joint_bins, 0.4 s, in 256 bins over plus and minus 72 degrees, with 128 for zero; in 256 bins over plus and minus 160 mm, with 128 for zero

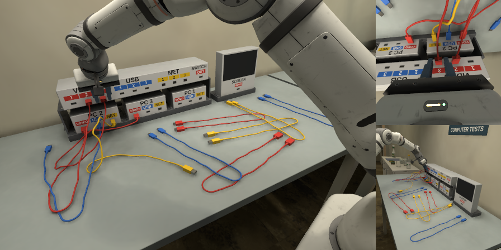R joints -19 42 68 -26 45 50, 794 185 149, 52 -15 -84, 27 96 0, 28. Torso joints 404. Camera 141 381 412, 65 -55 -53, -67 -74 -5

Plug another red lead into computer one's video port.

127 122 134 128 128 128 64 128
